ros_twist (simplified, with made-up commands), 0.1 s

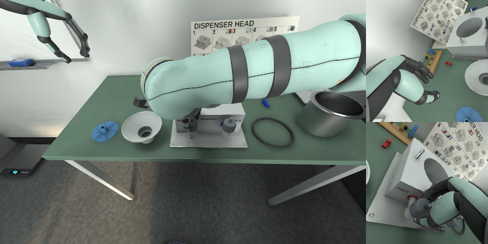R 510 46 108, -1 0 -100, 95 -32 -1, 29, tips 12 17 104, 21 59 106, 5 60 106. L 529 312 286, 0 0 -100, -91 42 0, 26, tips 12 -20 104, 21 -58 106, 5 -59 106. Base. Camera 257 17 394, 65 14 -75, 15 -99 -5

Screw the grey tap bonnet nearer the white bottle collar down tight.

right_twist: {linear: {x: 0.000, y: 0.000, z: 0.000}, angular: {x: 0.01, y: 0.05, z: 0.95}}
right_gripper: {position: 0.030}
right_thumb: {thumb_x: -0.005, thumb_y: -0.021, thumb_z: 0.001}
right_index: {index_x: 0.001, index_y: 0.018, index_z: 0.001}
right_middle: {middle_x: 0.000, middle_y: 0.021, middle_z: 0.000}
left_twist: {linear: {x: 0.000, y: 0.000, z: 0.000}, angular: {x: 0.00, y: 0.00, z: 0.00}}
left_gripper: {position: 0.026}
left_thumb: {thumb_x: 0.000, thumb_y: 0.000, thumb_z: 0.000}
left_index: {index_x: 0.000, index_y: 0.000, index_z: 0.000}
left_middle: {middle_x: 0.000, middle_y: 0.000, middle_z: 0.000}
cmd_vel: {linear: {x: 0.000, y: 0.000}, angular: {z: 0.00}}
